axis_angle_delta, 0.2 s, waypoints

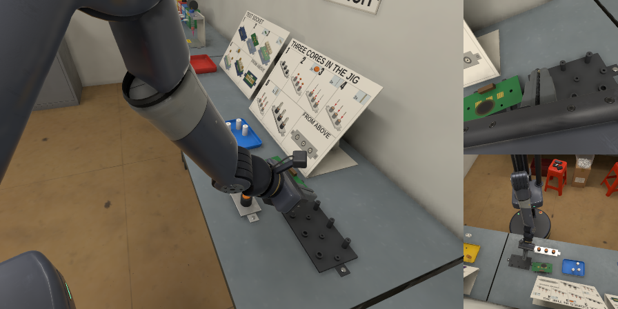R 654 1 91, 79 -26 -56, -31 -95 0, 3. Base. Camera 288 -196 516, 46 62 -64, 82 -57 3

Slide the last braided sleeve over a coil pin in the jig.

position: -1.1 3.9 2.1; rotation: -0.06 0.16 0.99 0.5; gripper: 0.3
base: 0.0 0.0 0.0
